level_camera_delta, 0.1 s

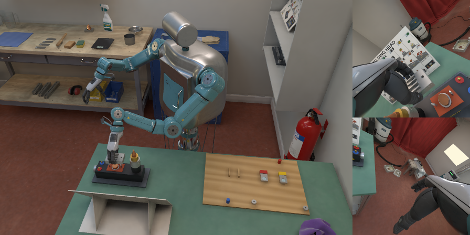R -503 1034 1438, 0 100 0, -83 0 -56, 96, tips 15 -12 123, 21 106 124, 4 106 125. L -324 1085 1008, 0 100 0, 10 0 100, 48, tips 15 -15 124, 24 -78 125, 6 -78 125. Base. Camera 1283, -1 64 77, 100 1 0

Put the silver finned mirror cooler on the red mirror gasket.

R500500500 L488524519501502501486t502477495i499513498m500512497 B500500500
